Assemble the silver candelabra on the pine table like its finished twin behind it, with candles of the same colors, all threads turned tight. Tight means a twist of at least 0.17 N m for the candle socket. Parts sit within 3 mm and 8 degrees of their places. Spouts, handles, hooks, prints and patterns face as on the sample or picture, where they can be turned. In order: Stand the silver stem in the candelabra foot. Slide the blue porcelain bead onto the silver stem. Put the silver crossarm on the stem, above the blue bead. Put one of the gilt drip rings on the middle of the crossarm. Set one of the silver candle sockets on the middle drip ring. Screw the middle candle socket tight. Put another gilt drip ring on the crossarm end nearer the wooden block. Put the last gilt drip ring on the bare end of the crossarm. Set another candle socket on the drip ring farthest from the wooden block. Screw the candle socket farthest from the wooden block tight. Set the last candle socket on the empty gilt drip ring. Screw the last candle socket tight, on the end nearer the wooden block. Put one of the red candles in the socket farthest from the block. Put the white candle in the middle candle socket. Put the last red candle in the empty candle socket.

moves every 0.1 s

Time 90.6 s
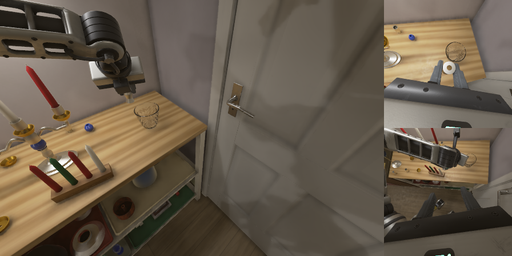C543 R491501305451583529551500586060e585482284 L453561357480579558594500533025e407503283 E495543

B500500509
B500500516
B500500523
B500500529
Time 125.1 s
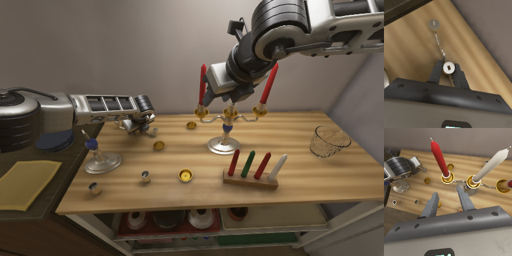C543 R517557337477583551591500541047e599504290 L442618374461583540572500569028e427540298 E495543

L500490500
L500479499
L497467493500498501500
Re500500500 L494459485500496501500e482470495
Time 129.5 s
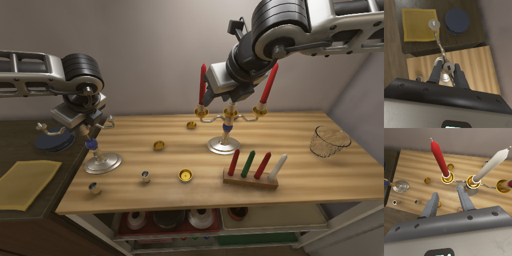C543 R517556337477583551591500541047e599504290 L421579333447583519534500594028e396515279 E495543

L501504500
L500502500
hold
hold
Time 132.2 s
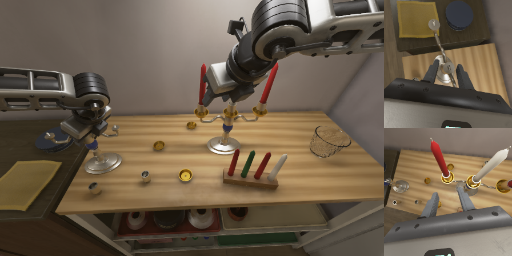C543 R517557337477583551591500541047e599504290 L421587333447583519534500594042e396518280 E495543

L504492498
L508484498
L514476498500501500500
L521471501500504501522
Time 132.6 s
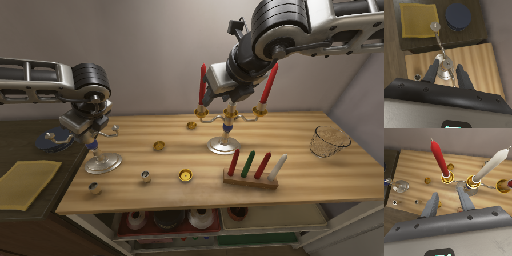C543 R517557337477583551591500541047e599504290 L425581332448583520534500594042e398515281 E495543

L532470509500510501500
L541475516500514500500
L546485520500516500500e529490517
L548497521500517500500e532495519
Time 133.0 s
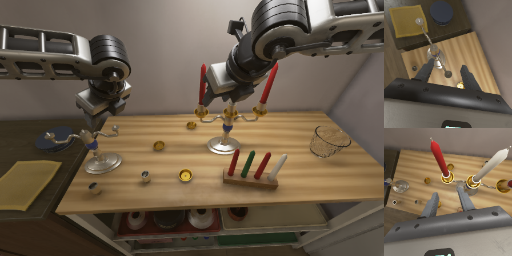C543 R517557337477583551591500541047e599504290 L441570338452583529552500586064e407509286 E495543

R500500500 L548507521500517500500e531503519
L545517519500518500500e526508516
L536530516500518500500e519515513
L527541513500518499500e513521511
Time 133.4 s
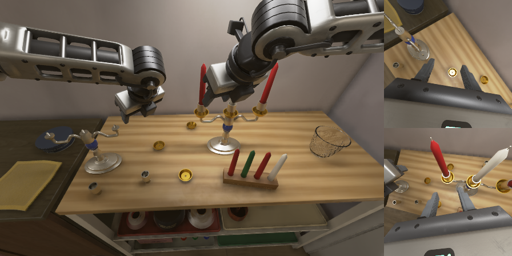C543 R517557336477583551591500541047e599504290 L461577346461582541573501569064e419513294 E495543

L520548509500518499500e507523508
L515549506500516500500
L511541505500513500500
L508530504500510499500
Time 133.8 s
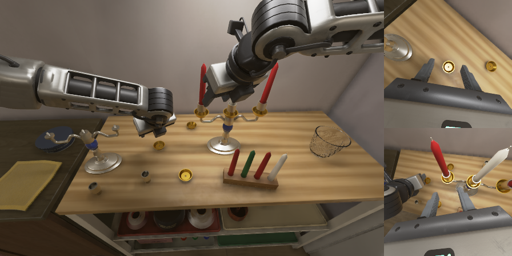C543 R517557336477583551591500541047e599504290 L468596349470583548586501552064e423523297 E495543

L505519502501506499500
L503510501501503500500
L501504501
hold
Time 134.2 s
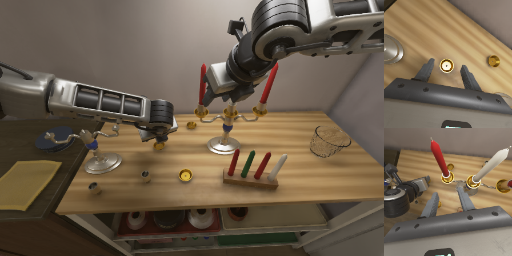C543 R517557337477583551591500541047e599504290 L470603351475582551590500544064e423526297 E495543

hold
hold
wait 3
L500508501
L500517503
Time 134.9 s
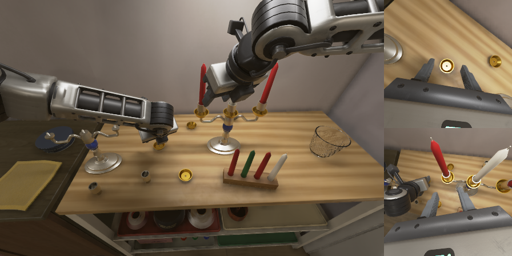C543 R517557337477583551591500541047e599504290 L470605351475583551590500545064e424527298 E495543

L500522504
L499523504
L499520503
L499516503
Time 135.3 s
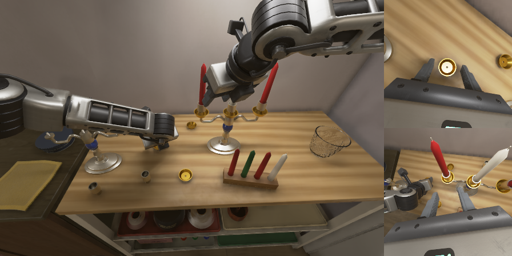C543 R517557337477583551591500541047e599504290 L469614352475582551590500544064e426534298 E495543

L499512502499500500500
L499508501e504501501
L500504501e503499501
hold
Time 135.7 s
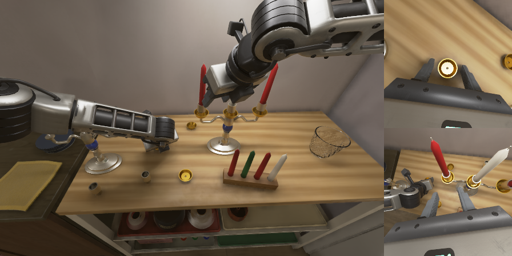C542 R517557337477583551591500541047e599504290 L469618353475583550590500544064e427535299 E495543

hold
L500499500500500499460
L500500500500500500460
L500500500500500500460
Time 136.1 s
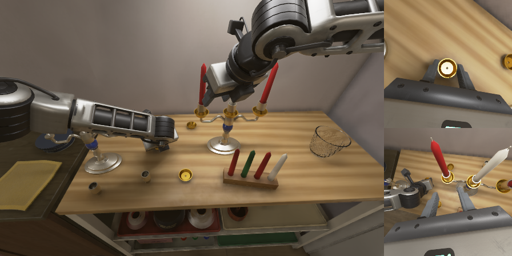C543 R517556337477583551591500541047e599504290 L469617353475583550590500544044e427535299 E495543

L500501500500500500490
L500501500500500500490
L500501500500500500490
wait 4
L500492499
L499482499
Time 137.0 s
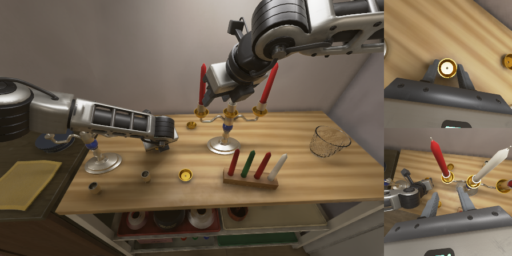C543 R517557336477583551591500541047e599504290 L469616353475583550590500544044e426534298 E495543

L496470498500498500500
L493462495500495500500
L487455492500492500500
L484453490500490500500e486470492
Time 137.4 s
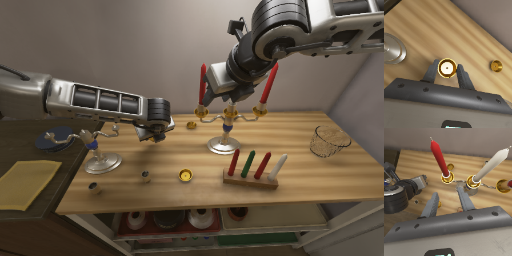C543 R517557337477583551591500542047e599504290 L467603351473583549587500549044e421525297 E495543

L482452488500489500500
L482452488500488501500
L481453487499487501500
L479455486499487500500
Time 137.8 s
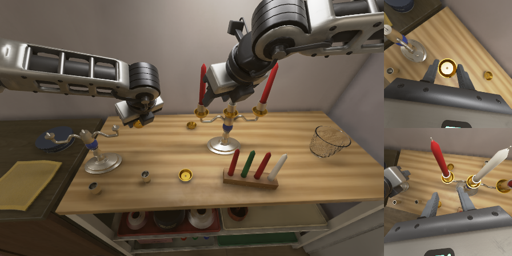C543 R517557337477583551591500542047e599504290 L458579345464583543576500565044e415514292 E495543

L473461482500486500500
L466470477500484500500
L462487473500483500500e476491481
L460503472500484501500e475498481
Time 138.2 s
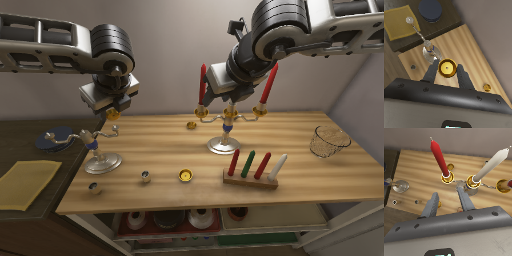C543 R517557337477583551591500542047e599504290 L444567336456583533559499581044e406507284 E495543

L466512477500488501500
L476514484499492500500
L486511490499495500500
L493507494500497500500
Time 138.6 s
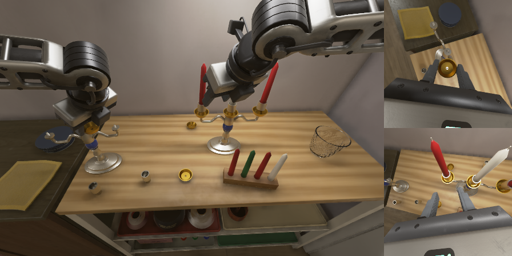C543 R517556337477583551591500541047e599504290 L432572328451583527548500588044e398510279 E495543

hold
hold
hold
hold
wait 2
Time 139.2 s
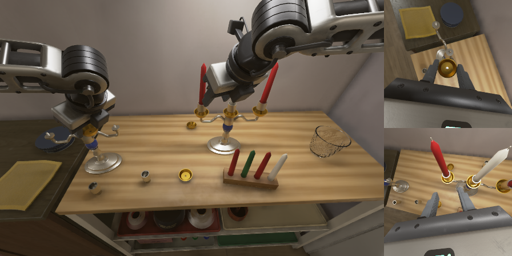C543 R517556337477583551591500541047e599504290 L432572327451583526547500588044e397510279 E495543

L493500504
L485501508
L480501511
L479501512
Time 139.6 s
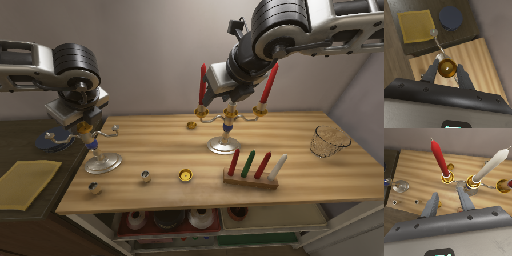C543 R517556337477583551591500542047e599504290 L426573330451583526547500588044e395511277 E495543

L483501509
L489501506
L495502503
L499505501
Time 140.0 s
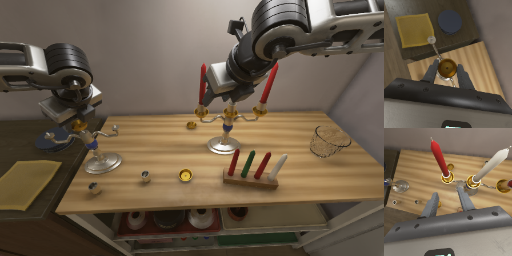C543 R517556337477583551591500541047e599504290 L421574333451583526547500588044e393512275 E495543

L500508500
L501510500
L501510500
L500509500
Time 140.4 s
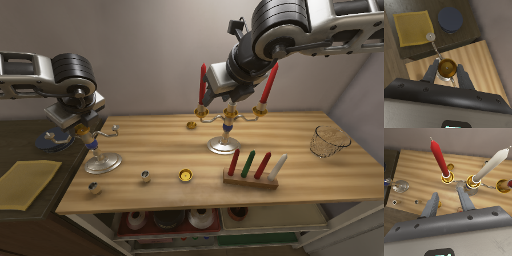C543 R517556337477583551591500541047e599504290 L421578333451583526547500588044e393514276 E495543

L500506500
hold
hold
hold
L500500500500500500500
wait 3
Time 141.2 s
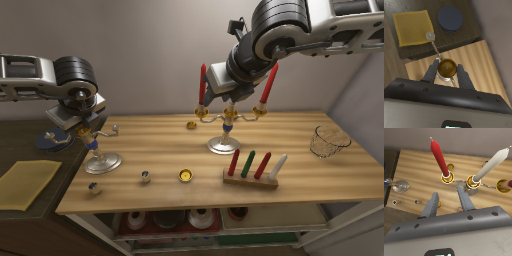C543 R517556337477583551591500541047e599504290 L421578333450583526547500588044e393515276 E495543

R500491500 L500500500500500500514
R500483500 L500499500
R500480500 L503493498
R500481500 L508486496
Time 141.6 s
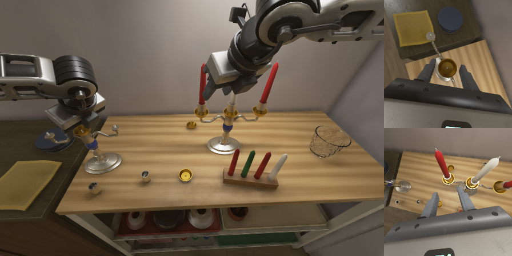C543 R517551336477583551591500542047e599502289 L422577333450583526547500588058e393514276 E495543

R500486500 L517479494500502500500
R500492500 L526477493500504500500
L539486494500509500500
L549497495499513500500
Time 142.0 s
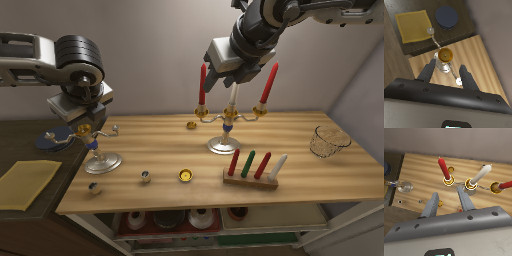C543 R517546336477583551591500542047e599501289 L433569330453583530553500585058e398510279 E495543

L552508495499515500500e527496521
L551516495500515500500e528499521
L549523495500515500500
L547527495500515500500
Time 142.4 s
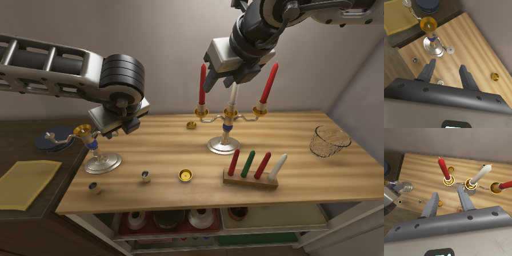C543 R517546336477583551591500541047e599501289 L456575328460583540571500570058e410510288 E495543

R500500500 L546528495500515499500
L546528495500515499500
L546528496500515500500
L545527496500515500500e535514514
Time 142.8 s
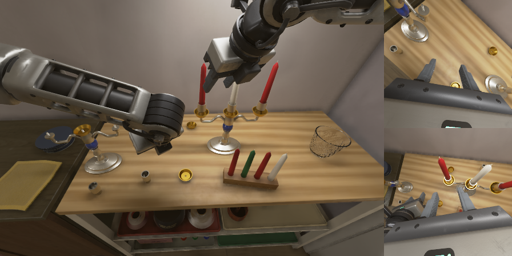C543 R517546336477583551591500541047e599501289 L474586326469583547584500555058e425517297 E495543

L538523496500513500500e529512510
L528517496500509499500e522511506
L518511498500506499500e513507503
L510506499
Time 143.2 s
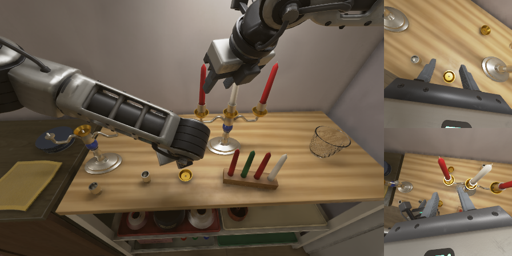C543 R517547336477583551591500541047e599501289 L489596324478583551592500539058e435522300 E495543

L504502500500501500500
hold
hold
B500500501
B500500510
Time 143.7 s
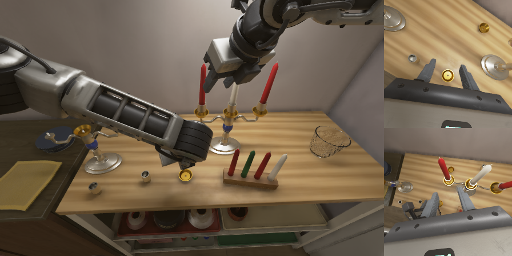C543 R517547336477583551591500541047e599501289 L491596324478583552592500538058e436522300 E495543

B500500527
R499500500 L499500500 B500500544
R498500500 L498500500 B500500556
B500500561
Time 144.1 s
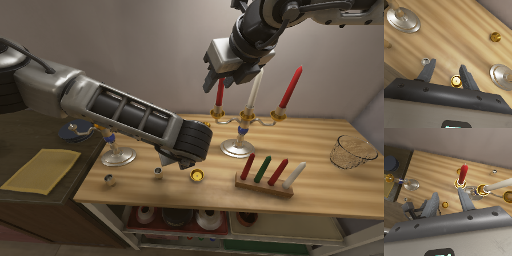C543 R517547336477583551591500542047e599501289 L490596324478583552592500538058e436522300 E495543

R499500500500499500500 B500500559
B500500551
R501500500500500500500 B500500536
B500500518
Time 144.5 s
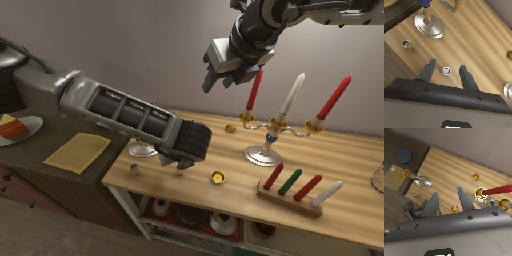C543 R517547336476583551591500542047e599501289 L490596324479583552592500538058e436522300 E495543

L501500500
R502500500 L502500500
R501500500
hold
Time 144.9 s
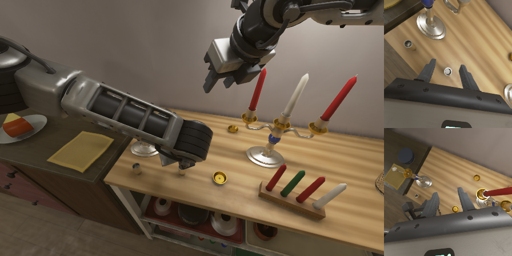C543 R517547337476583551591500542047e599501289 L491596324478583552592500538058e436522300 E495543

hold
L504503497500500500487
L507507493
L508508492
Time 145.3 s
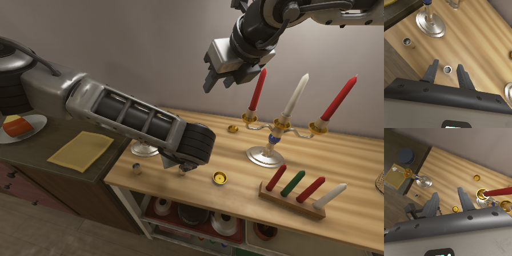C543 R517547336476583551591500542047e599501289 L492598323478583552592500538045e438523300 E495543

L508508493500501500500
L506506495
L504503497
hold
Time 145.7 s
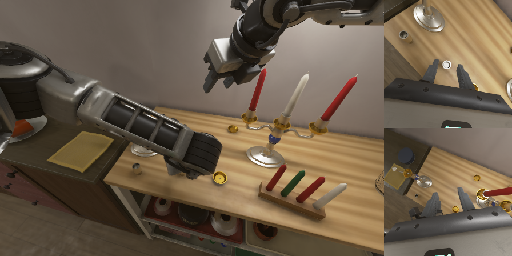C543 R517547336476583551591500542047e599501289 L495600321479583552593500538045e441525301 E495543

hold
hold
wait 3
L499509501
L498517503
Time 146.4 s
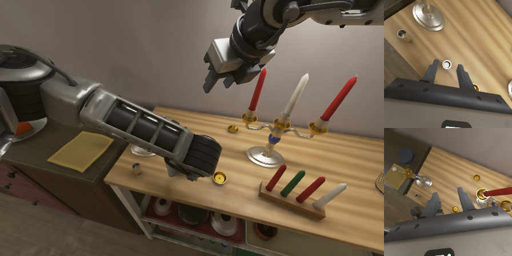C543 R517547336476583551591500542047e599501289 L495602321479583552593500537045e441526301 E495543

L498522504
L498523505
L498521504
L499517503
